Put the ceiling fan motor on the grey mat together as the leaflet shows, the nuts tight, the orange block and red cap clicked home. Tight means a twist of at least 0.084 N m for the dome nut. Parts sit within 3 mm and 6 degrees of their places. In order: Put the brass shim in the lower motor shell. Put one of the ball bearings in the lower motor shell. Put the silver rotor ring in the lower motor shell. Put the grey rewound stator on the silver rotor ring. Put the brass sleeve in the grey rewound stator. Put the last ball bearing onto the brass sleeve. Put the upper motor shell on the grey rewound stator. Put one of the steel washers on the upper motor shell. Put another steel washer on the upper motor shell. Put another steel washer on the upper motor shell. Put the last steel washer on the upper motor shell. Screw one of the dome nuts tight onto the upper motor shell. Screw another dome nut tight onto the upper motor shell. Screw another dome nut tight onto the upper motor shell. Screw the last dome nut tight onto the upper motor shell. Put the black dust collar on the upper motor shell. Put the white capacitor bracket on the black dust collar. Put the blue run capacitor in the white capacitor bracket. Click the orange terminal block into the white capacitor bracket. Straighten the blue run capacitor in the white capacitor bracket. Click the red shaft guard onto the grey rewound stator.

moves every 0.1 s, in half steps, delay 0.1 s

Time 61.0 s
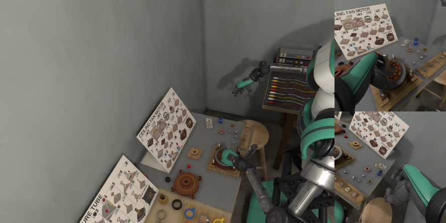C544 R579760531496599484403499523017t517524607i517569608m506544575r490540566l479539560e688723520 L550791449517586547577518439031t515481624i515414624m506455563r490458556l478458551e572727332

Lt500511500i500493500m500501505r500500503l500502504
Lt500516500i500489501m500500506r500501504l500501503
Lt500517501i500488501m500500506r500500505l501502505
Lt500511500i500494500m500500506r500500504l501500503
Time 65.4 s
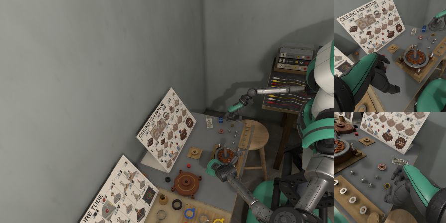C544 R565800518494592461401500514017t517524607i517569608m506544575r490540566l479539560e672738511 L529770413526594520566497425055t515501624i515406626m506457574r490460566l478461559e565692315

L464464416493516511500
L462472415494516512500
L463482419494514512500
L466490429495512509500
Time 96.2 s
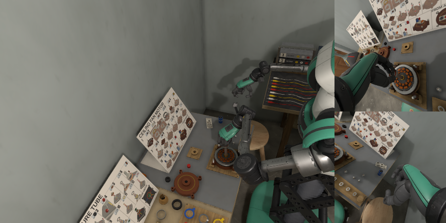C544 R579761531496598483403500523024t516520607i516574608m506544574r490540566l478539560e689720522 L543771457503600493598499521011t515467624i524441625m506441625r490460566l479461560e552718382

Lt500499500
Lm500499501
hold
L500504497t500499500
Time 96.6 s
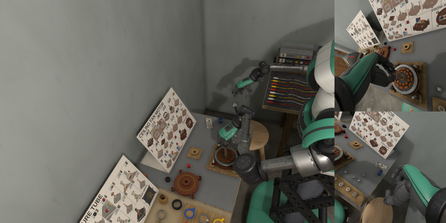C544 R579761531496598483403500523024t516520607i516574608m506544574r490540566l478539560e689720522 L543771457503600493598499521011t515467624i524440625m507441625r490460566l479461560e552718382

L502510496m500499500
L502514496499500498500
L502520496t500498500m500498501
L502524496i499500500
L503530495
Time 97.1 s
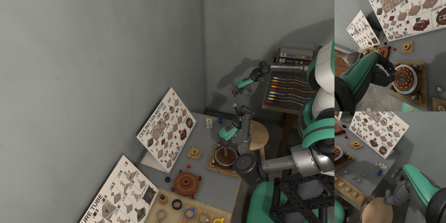C544 R579761531496598483403500523024t516520607i516574608m506544574r490540566l478539560e689720522 L543771457503600493598499521011t515467625i524440625m506441625r490460566l479461560e553718382

L503534495
L502536493
L502538493i500500501m500497503
L502544493m500496503
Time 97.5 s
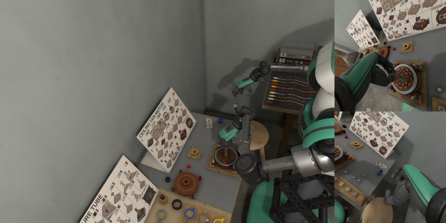C544 R580761531496598483403500523024t516520607i516574608m506544574r490540566l478539560e689720522 L543772456502600493598499521011t514467625i523440625m506442624r490460566l479461560e553718382

L502546493t502497499i501500501
L504550492
L504554492m500495503
L502552493t503496499
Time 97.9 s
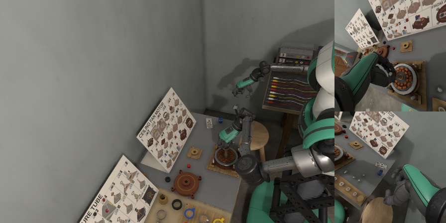C544 R580761531495598483403499523024t516520607i516574608m506544574r490540566l478539560e689720522 L543775456502600493598499521012t514468625i523441625m506441624r490460566l479461560e554720381

L505552493t503495499
L505552493m501495503
L505554493t504494499i501498500
L505556493
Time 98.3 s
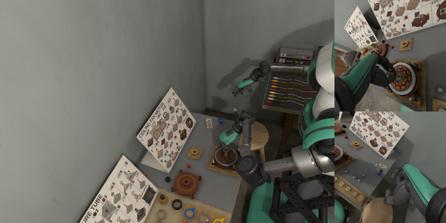C544 R580761531495598483403499523024t516520607i516574608m506544574r490540566l478539560e689720522 L543779456502600493598500521012t514468624i523442625m506441625r490460566l479461560e555721381

L505554493i501498501m501495504
L505550493e507510499
L504548492t504494499
L505552493
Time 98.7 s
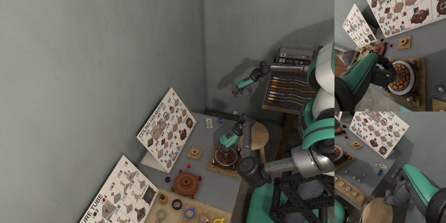C544 R580761531495599483403499523024t516520607i516574608m506544574r490540566l478539560e689720522 L544784455502600493598500521012t514467624i524441625m506440625r490460566l479461560e556722381

L503550495
L503542495m500496503
Li500498500
Lt505494499
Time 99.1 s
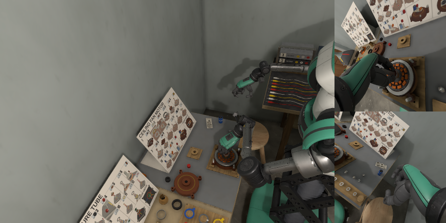C544 R580760531495599483403499523024t516520607i516574608m506544574r490540566l478539560e689720522 L544787455502600493598500521011t514467624i524441626m507440625r490460566l479461560e556723381

hold
hold
hold
L502532496i500500501
L502536496
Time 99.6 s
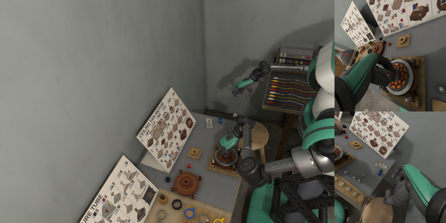C544 R580760531495598483403499523024t516520607i516574608m506544574r490540566l478539560e689720522 L544788455502600492598499521012t515466624i524439625m506440625r490460566l479461560e556723381

L503538495
L503540495
L503542495
L503544495
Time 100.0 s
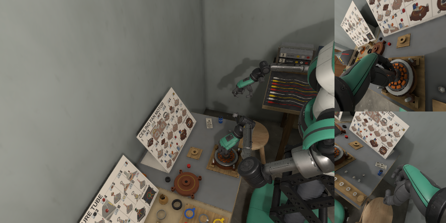C544 R580760531495599483403499523024t516520607i516574608m506544574r490540566l478539560e689720522 L544788455502600493598500521011t515466625i524440626m506440625r490460566l479461560e557723381

Li500499500
Lm501496503
hold
hold
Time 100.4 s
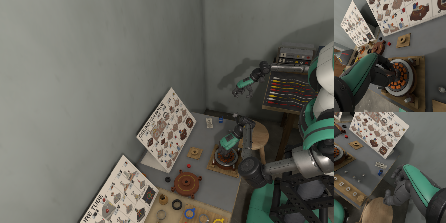C544 R580760531495599483403499523024t516520607i516574608m506544574r490540566l478539560e689720522 L544789455501600493598500521012t515467625i523440625m506440625r490460566l479461560e557724381

L503526495t505493498i501500500
L503510497t505496498i501497500m501493503
L500490500t505503499i500491500m501486502
L498468504t503511499i501484499m500479501
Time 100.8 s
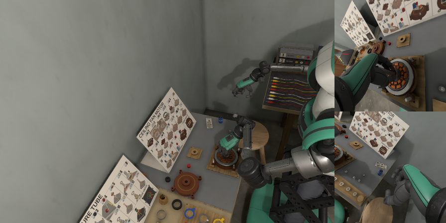C544 R579761531496598483403500523024t516520607i516574608m506544574r490540566l478539560e689720522 L544788455502600492598499521012t516466624i524439625m507439626r490460566l479461560e557724381

L497442505t498520501i500483500m500480499e484476503
L498428504t496516501i499490500m499492498e481472502
L497424505t496510501m499500499e483474504
L494428505t498503500i500501500m500505499e484476503
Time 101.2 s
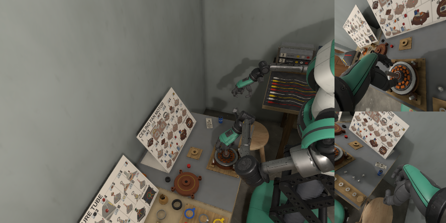C544 R579761531496598483403500523024t516520607i516574608m506544574r490540566l478539560e689720522 L544778456503600492598498521048t517482624i524421625m507417626r490460566l479461560e554720381

L485438497503504500500t499506500i500495500m500498499e484476487
L475450484507510499500e481476464
L458472470514518499500m500496500e481478428
L445494457518526501500t500502500e484480400
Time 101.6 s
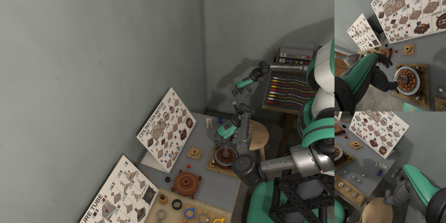C544 R579761531496598483403500523024t516520607i516574608m506544574r490540566l478539560e689720522 L541764455503600495598498517056t515489624i524417625m506417625r490460566l479461560e550715378

L439502449522530502500
L439502449524530501500
L441502452521526501500
L448502457518524501500
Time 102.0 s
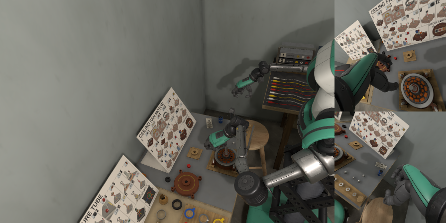C544 R579761531496598483403500523024t516520607i516574608m506544574r490540566l478539560e689720522 L528763446503600510600498496059t515490625i524416625m506416625r490460566l479461560e549710355

L461502467516520500500
L474502477510512500500
L487500490506506501500
hold
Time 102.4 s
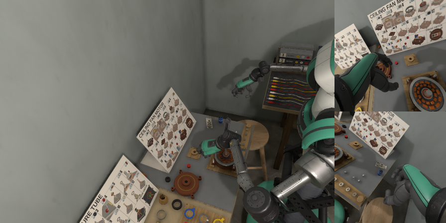C544 R579761531496598483403500523024t516520607i516574608m506544574r490540566l478539560e689720522 L520764439504598520598499482059t515490625i524416625m506416625r490460566l479461560e552707340

hold
hold
hold
Lt500503500i499496501m499505499
Lt500509500i497489501m499518490
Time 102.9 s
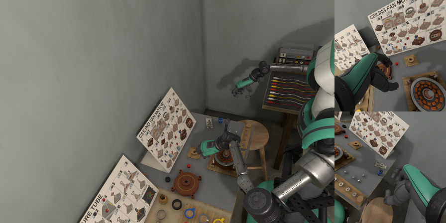C544 R579761531496598483403500523024t516520607i516574608m506544574r490540566l478539560e689720522 L519764438504598521598500481060t515490625i524416625m506416625r490460566l479461560e552706339

Lt500516500i494484500m499536470
Lt500518499i493484498m500533456
Lt500513498m501518463
hold
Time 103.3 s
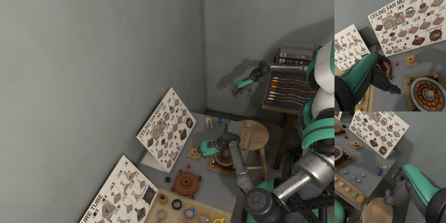C544 R579761531496598483403500523024t516520607i516574608m506544574r490540566l478539560e689720522 L519764439504598521598500481068t515509624i517396625m505455587r490460566l479461560e552706339

Lm501501493
Lm500500498
L497502497t500497501i499503501
L485514491502506499500t500492501i499508501
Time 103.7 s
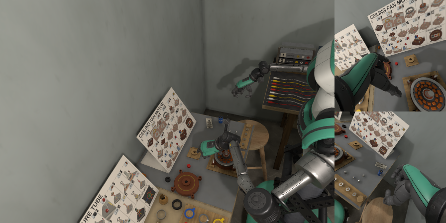C544 R579761531496598483403500523024t516520607i516574608m506544574r490540566l478539560e689720522 L519764439504598521598500481071t515512623i515396624m506456575r490460566l479461560e552706339

L471526483504512499500t500489501i500512501
L463536476506516498500t500488500i500511497
L460538473506516498500t500490497i500510491e507490479
L459538474506516498500t500489491i500511484
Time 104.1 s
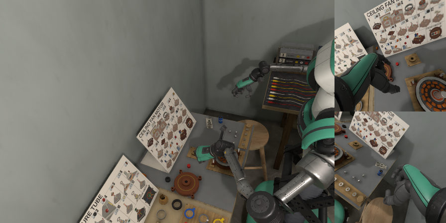C544 R579761531496598483403500523024t516520607i516574608m506544574r490540566l478539560e689720522 L512771434508597523596499471047t515497624i515413622m506456575r490460566l479461560e554705335

L459538474506518498500t501487483i501509485
L462538474506518498500i501503493
L460538476506518498500t500496492i501501497
L460538476506516498500t499499500i500502499
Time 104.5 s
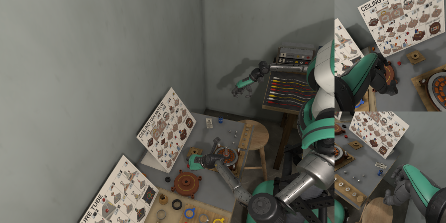C544 R579761531496598483403500523024t516520607i516574608m506544574r490540566l478539560e689720522 L504778430512596525591499460031t516485608i516421609m506456575r490460566l479461560e554705334

L460538476507516497500t500495501i501507498m500500497r500499498l500500498
L459538474507518497500t500500499i499500500m501500500r500499500l501500500
L457538475506518498500i500498500m500500501r500500501
L457536475504516499500l500500501
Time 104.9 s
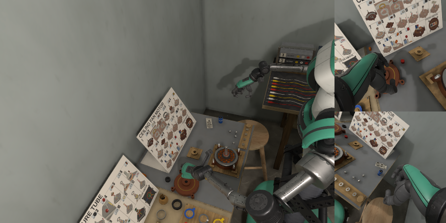C544 R579761531496598483403500523024t516520607i516574608m506544574r490540566l478539560e689720522 L496786424518594528585499448027t516483608i516424607m506456574r490459565l479461559e553704336

L460538476503516497500
L467540481505514496500
L479542486504512499500
L489530493503506500500
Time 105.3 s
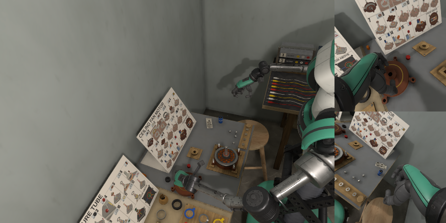C544 R579761531496599483403500523024t516520607i516574608m506544574r490540566l478539560e689720522 L488794420523593529579499439030t516484607i516422607m506456575r490460566l478461560e552710343

L497514497
L500504500
hold
hold
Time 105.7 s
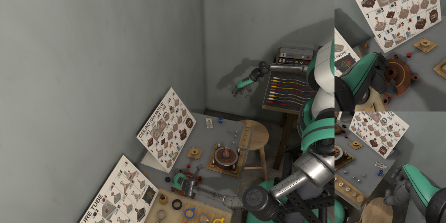C544 R579761531496598483403500523024t516520607i516574608m506544574r490540566l478539560e689720522 L487798419524593529578500438030t516484607i516422607m506456575r490460566l478461560e553714346

hold
hold
L498512504
L496526508501502502500
L498530510
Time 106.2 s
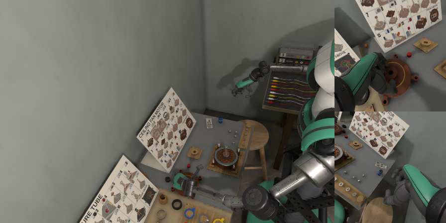C544 R579761531496598483403500523024t516520607i516574608m506544574r490540566l478539560e689720522 L487799420524593529578500438030t516484607i516422607m506456575r490460566l478461560e554715347

L498524504
L500514500
Lt499500500
Lt499495499i500505500
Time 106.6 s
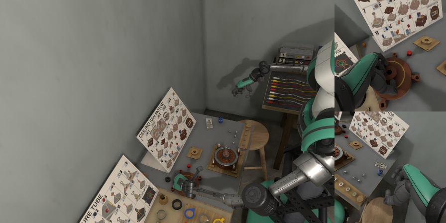C544 R579761531496598483403500523024t516520607i516574608m506544574r490540566l478539560e689720522 L486803421523593530578501437030t517484607i516422607m506456575r490460566l478461560e554719351

hold
Lt499495500
Lt499500500i500500501
Lt500495499i501504499m500500499r500500498l501500499
Lt500491498i501509497m500500497r500500497l501500497
Lt500488497i502511496r500500497
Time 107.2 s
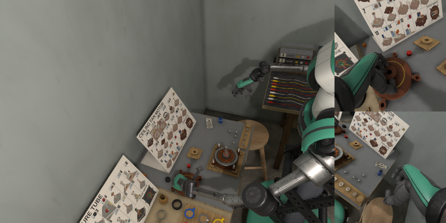C544 R579761531496598483403500523024t516520607i516574608m506544574r490540566l478539560e689720522 L486803421523593530578501437026t517482606i517426607m506456574r490460566l479461560e554719351

Lm500500497r500500497l501500497
Lt500488498i502511497m500500497r500500497l501499497
Lm500500497r500500497
Lm500500497r500500497l500500498
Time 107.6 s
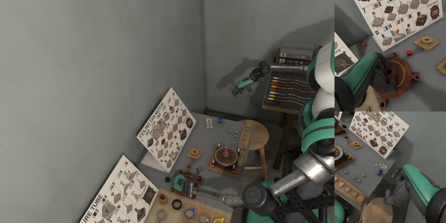C544 R579761531496598483403500523024t516520607i516574608m506544574r490540566l478539560e689720522 L486803420523593530578501437024t518480606i517427607m506456569r490460561l479460555e554719351

Lt499488497m500500497r500499497l500500498
hold
L501494502m501500497r500499498l500499498
L505472503
